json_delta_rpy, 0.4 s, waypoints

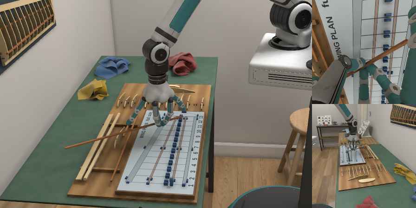R 425 380 85, 0 0 -100, -68 73 0, 5, tips 0 -9 146, 104 -33 136, 7 9 147, -7 9 147, -100 -33 140. Base. Camera -86 1622 840, 34 -82 -46, -93 -36 -5

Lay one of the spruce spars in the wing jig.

{"arm": {"position": {"x": -27.2, "y": -38.6, "z": -0.1}, "rotation": {"roll": 0.0, "pitch": 0.1, "yaw": 26.0}, "grip": 0.00, "thumb": {"thumb_x": 0.0, "thumb_y": 6.8, "thumb_z": -3.9}, "index": {"index_x": 0.1, "index_y": 0.0, "index_z": -0.1}, "middle": {"middle_x": -3.1, "middle_y": -5.0, "middle_z": -3.0}, "ring": {"ring_x": 3.2, "ring_y": -4.3, "ring_z": -2.9}, "little": {"little_x": -2.0, "little_y": -0.7, "little_z": -0.9}}, "base": {"forward": -0.1, "left": 0.0, "turn_left": 0.0}}
